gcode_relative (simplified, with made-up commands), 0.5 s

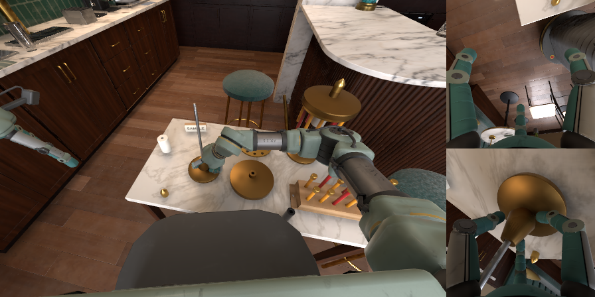R 500 50 52, 30 41 -86, -96 14 -26, 57, tips 0 -37 147, 32 18 146, -31 18 146. L 334 400 317, 0 0 -100, 0 -100 0, 142, tips 0 82 147, 71 -41 147, -71 -41 147. Base. Camera 102 -2 615, 64 -4 -76, -6 -100 0

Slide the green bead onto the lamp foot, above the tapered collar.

T1 G91 G1 X-7.2 Y-10.2 Z53.9 A0.0 B0.0 C0.0 S58.6
